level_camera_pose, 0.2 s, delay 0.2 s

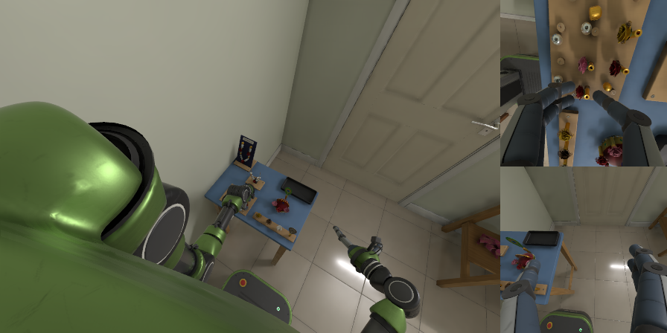R 393 749 192, 31 64 70, 91 0 -41, 126, tips 0 -75 146, 12 74 147, -12 74 147. L -17 984 434, 0 100 -1, 52 1 85, 26, tips 0 22 145, 12 -21 146, -12 -21 147. Base. Head 32 56. Camera 1024, 0 83 56, 100 0 0
R598687298531564570591500459126t500500500i500500500m500500500 L496746359500600499552501585026t500500500i500500500m500500500 B500500500 E500500

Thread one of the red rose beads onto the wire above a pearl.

L496747358500600499552501585025t500500501
